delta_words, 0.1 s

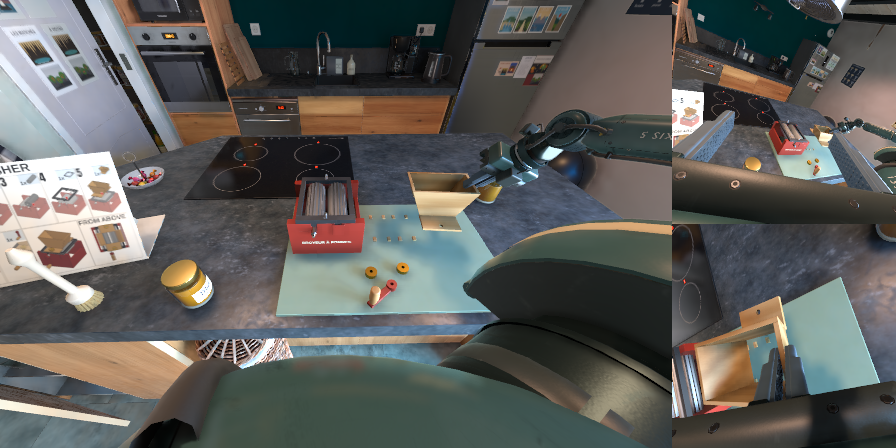R 348 330 488, -33 83 45, 92 40 -7, 5. L -491 21 11, 44 7 89, 88 -22 -42, 110. Base. Head -28 44. Camera 496, 0 70 72, 100 0 0

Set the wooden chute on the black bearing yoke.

R left 53 up 20 near 1 ccw 1 tipleft 1 close 5 L right 0 B500500500
